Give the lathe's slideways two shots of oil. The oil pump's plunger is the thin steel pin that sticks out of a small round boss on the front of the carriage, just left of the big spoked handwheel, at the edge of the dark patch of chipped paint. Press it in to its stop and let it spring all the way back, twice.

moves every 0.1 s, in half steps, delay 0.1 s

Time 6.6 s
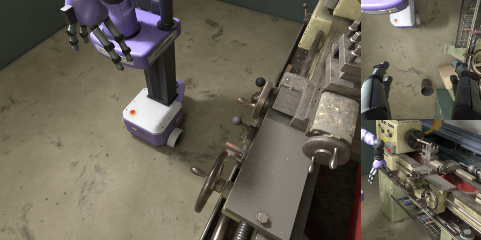C556 R449592366500600500586500450126t518426647i518574647m482574647r482426647e439506445

hold
R504502499498500499500t500505500i500495500m500495500r500505500
R511508497494502498500
R523514491490504497500t500504500i500496500m500496500r500504500
R532522488485504496500t500503500i500496500m500496500r500504500
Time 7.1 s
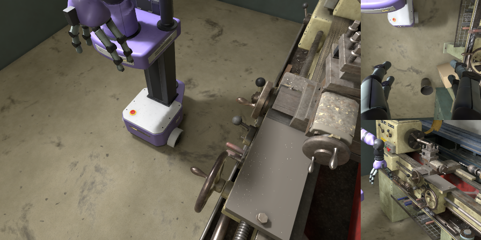C556 R452594365501600496586497448121t518431647i518569647m482569647r482431647e439506446

R544530482479504493500t500503500i500496500m500496500r500504500
R553536481476506490500t500503500i500496500m500496500r500504500
R559542478474508489500t500503500i500496500m500496500r500504500
R564546475472508487500t500503500i500496500m500496500r500504500
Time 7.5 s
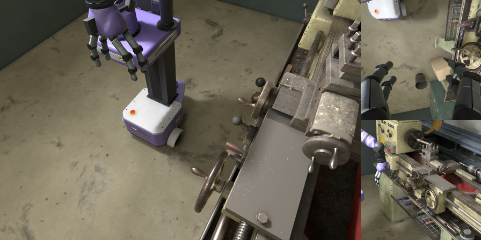C556 R463602360507597479582482446112t518435647i518563647m482563647r482437647e440506446

R567548474471508484500t500503500r500504500
R565548473469508484500t500503500i500497500m500497500r500504500
R565548473470506482500t500503500i500496500m500496500r500504500
R565548473471506478500t500503500r500504500
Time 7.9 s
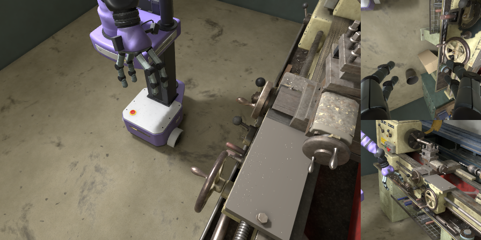C556 R478612353517589457576461448104t518439647i518559647m482559647r482441647e444507442

R565546473473504476500t500503500i500496500m500496500r500504500
R562546475474502475500t500503500i500496500m500496500r500504500
R560546476476500473500t500503500r500504500
R557544478477500471500t500503500i500496500m500496500r500504500
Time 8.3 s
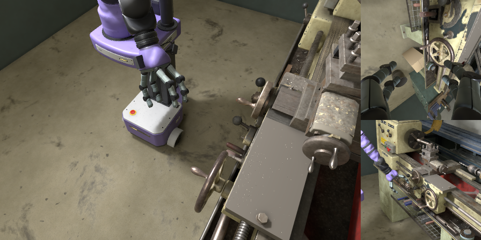C556 R493622347531574441565438456096t518443647i518555647m482555647r482446647e448511430

R557542478477498469500t500504500i500496500m500496500r500504500
R557542480479496468500i500496500m500496500r500504500e504550406
R553540481479496468500t500504500i500496500m500496500r500504500e503560402
R550538482479496468500t500503500i500496500m500496500r500504500e509570403
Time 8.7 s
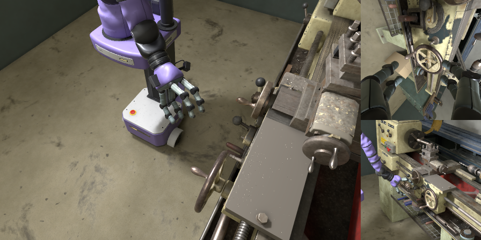C556 R506631342548554431549418469087t518447647i518551647m482551647r482451647e450522410

R550538482482494466500t500504500i500496500m500496500r500504500
R550538482482492466500t500503500i500496500m500496500r500504500
R546536483481494468500t500504500i500496500m500496500r500504500
R543534486481494468500t500503500i500496500m500496500r500504500
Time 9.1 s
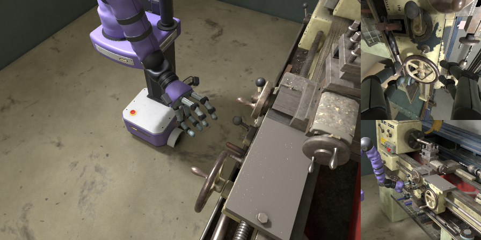C556 R517639338561531427528405483078t518452647i518546647m482546647r482455647e452541391

R537532487483492471500t500504500i500496500m500496500r500505500
R530528487484494473500t500503500i500495500m500495500r500505500
R525522492485496478500t500503500i500495500m500495500r500505500
R522518495489496480500t500504500i500495500m500495500r500505500
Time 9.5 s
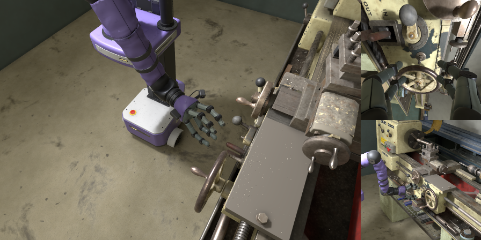C556 R525644336569509428508400495069t518456647i518541647m482541647r482460647e454560379

R516514496491496485500t500504500i500495500m500495500r500505500
R511508497494496490500t500505500i500495500m500495500r500505500
R506504500t500505500i500495500m500495500r500505500
Rt500505500i500495500m500495500r500505500
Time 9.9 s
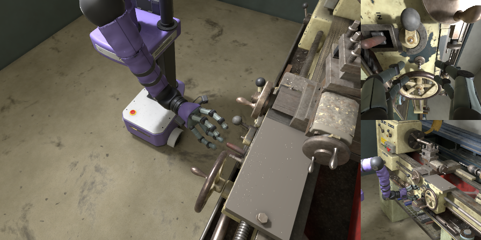C556 R527646335571500429500400500058t518461647i518535647m482535647r482466647e455568376

Rt500505500i500495500m500495500r500506500
Rt500505500i500494500m500494500r500506500
Rt500505500i500494500m500494500r500506500
Rt500506500i500494500m500494500r500506500
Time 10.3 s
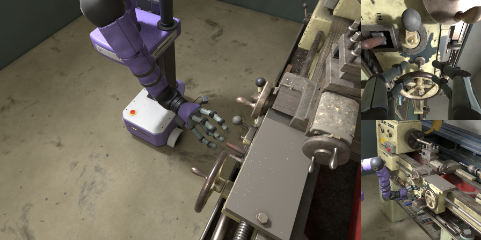C556 R527647335571500429500400500046t518467647i518529647m482529647r482473647e455568376

Rt500506500i500494500m500494500r500506500
Rt500506500i500494500m500494500r500506500
Rt500506500i500494500m500494500r500506500
Rt500506500i500494500m500494500r500506500
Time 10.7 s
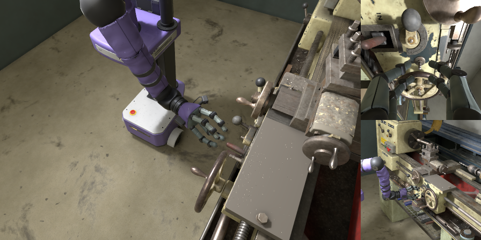C556 R527647335571500429500400500031t518475647i518522647m482522647r482480647e455568377

Rt500506500i500494500m500494500r500506500
Rt500506500i500494500m500494500r500506500
Rt500506500i500494500m500494500r500506500
Rt500506500i500494500m500494500r500506500
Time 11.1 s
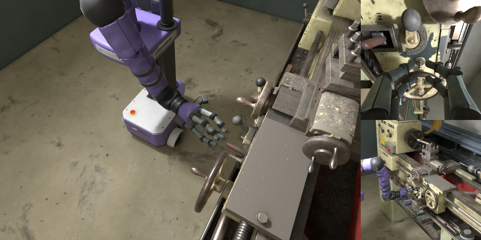C556 R527647335571500429500400500018t518482647i518516647m482516647r482486647e455568377

Rt500506500i500494500m500494500r500506500
Rt500506500i500494500m500494500r500506500
Rt500506499i500494499m500494499r500506499
R501500498t500506499i500494499m500494499
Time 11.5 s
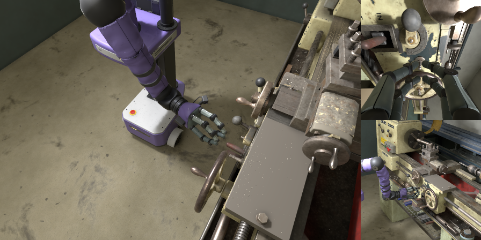C556 R527647335571500429500400500002t518490647i518508647m482508647r482493647e455568377

R502504492t500505500
R505508489500502500500t500501500i500498499m500498499
R509506488t500508496i500487494m500486494r500515494
R511502488t500504498i500493497m500493497r500508497
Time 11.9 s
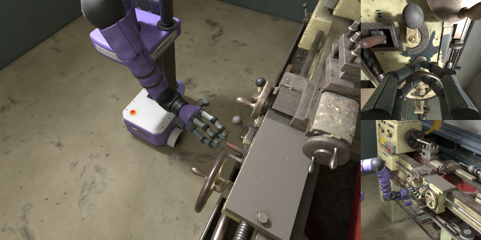C556 R528648333570500429500400500000t518493647i518506647m482507647r482494647e456569376

R511500490i500494498
R511498490t500503499
R511498490i500495498r500506497
R508500492t500503499m500494498
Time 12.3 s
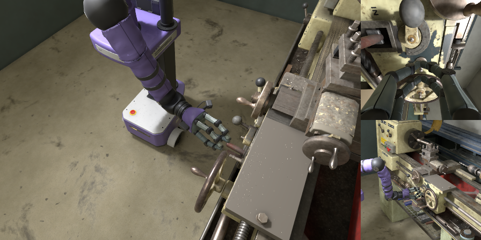C556 R531648330570500429500400500000t518493647i518506647m482507647r482495647e457570376

R508500492
R508500492r500505497
R508500492t500503498m500494497
R506500491m500495497
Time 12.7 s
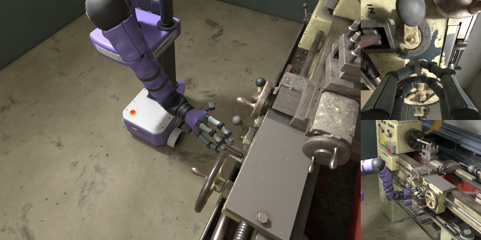C556 R533648328570500429500400500000t518493647i518506647m482507647r482494647e458570376

R506498491
R506498493t500502499
R508498494r500505498
R508500494i500496498
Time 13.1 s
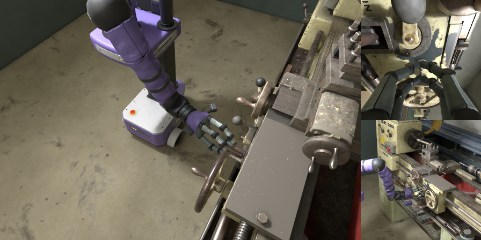C556 R534648327570500429500400500000t518492646i518505646m482507646r482494646e458571376

R508500492
R508500492
R511498488m500496498
R512498487
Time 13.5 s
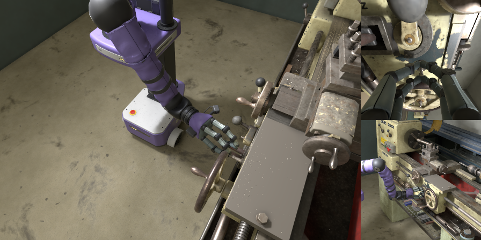C556 R536648325570500429500400500000t518492646i518505646m482507646r482494646e459571376

R514498485
R517498482
R518498480
R516498479
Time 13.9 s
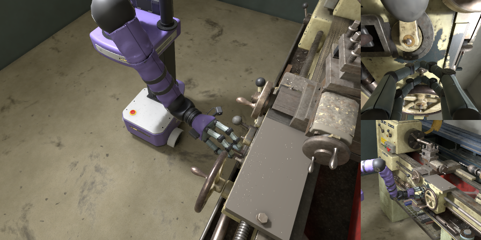C556 R538648324570501428501400500000t518492646i518505646m482508645r482495645e461572376

R514498479
hold
hold
R505496487
R497496495
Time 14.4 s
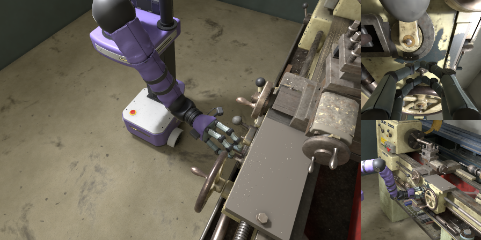C556 R538648324570501428501400500000t518492646i518505646m482508645r482495645e461572376

R491498502m500494499
R488498507
R490498508
R490498508
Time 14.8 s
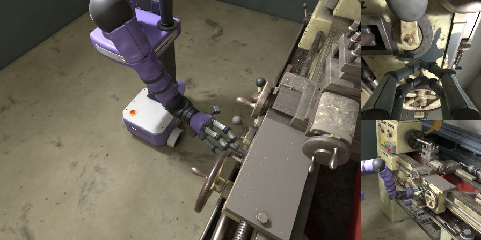C556 R536648325570500429500400500000t518492646i518505646m482507646r482494646e459571376

hold
Ri500497498
R503500497
R506500491t500502499
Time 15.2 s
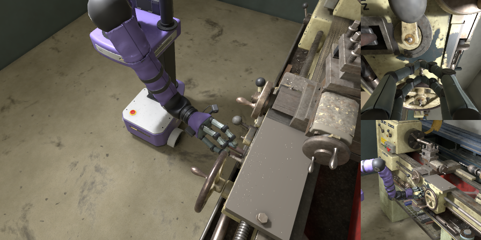C556 R535648326570500429500400500000t518493646i518506646m482507646r482494646e459571376

R511500488
R514498487
R514498485m500495498
R517498482
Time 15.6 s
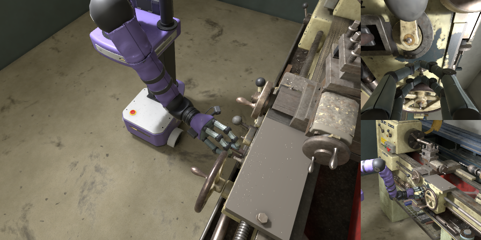C556 R537648324570500429500400500000t518493646i518506646m482507646r482494646e460572376

R518498480
R518498480
R516498479m500495499
hold
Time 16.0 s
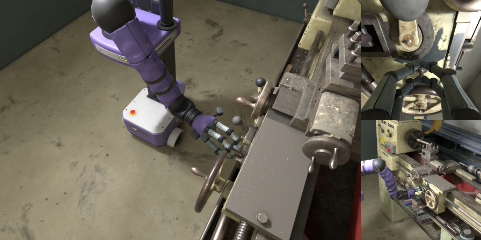C556 R538648324570501428501400500000t518493646i518506646m482508645r482495645e461572376

hold
R507498489
R499496496
R491498504m500494499
R488498507i500496499
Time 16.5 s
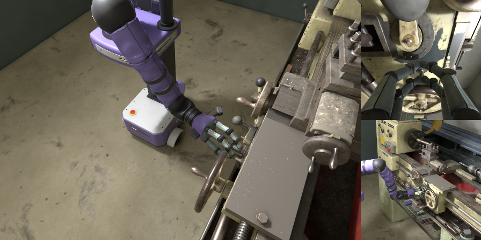C556 R537648324570501428500400500000t518493646i518506646m482508645r482494646e460572376

R490498508
R492498508
R492498506
hold
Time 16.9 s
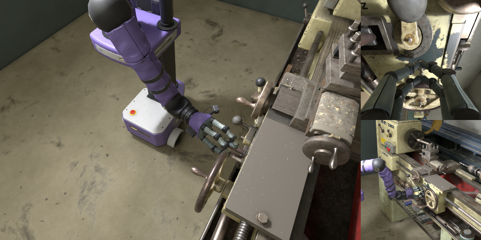C556 R535648326570500429500400500000t518492646i518505646m482507646r482494646e458571376

hold
hold
R486502513501498498500t500496501i500503501m500502501r500498501
R475502526t500475506i500529507m500529507r500471507
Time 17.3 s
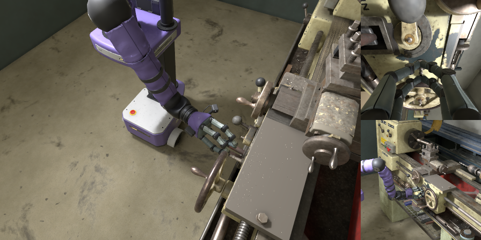C556 R534648327571500429500400500000t518492646i518506646m482507646r482494647e458571376

R463500538t500447505i500559504m500556504r500442504
R457500547t500443499i500564498m500563498r500436498
R450500551t500461494i500544493
R448500550t500479494i500520494m500521494e485494500
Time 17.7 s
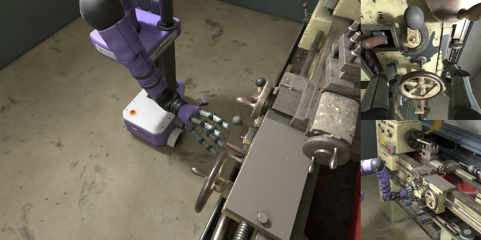C556 R524648337571500429500400500120t518433649i518569649m482569649r482431650e453569376

R455500546t500491497r500494497
R464500536t500496499m500501499
R473498524t500501500
R483500516
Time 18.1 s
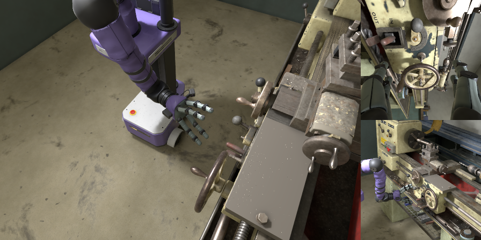C556 R515648345571500429500400500126t518424646i518575647m482574647r482425647e451568376

R494500509t500502500i500499500r500501500
hold
hold
hold
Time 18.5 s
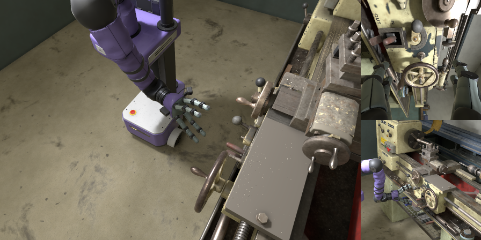C556 R515648346571500429500400500126t518426646i518573647m482574647r482426647e450569375

hold
hold
hold
hold
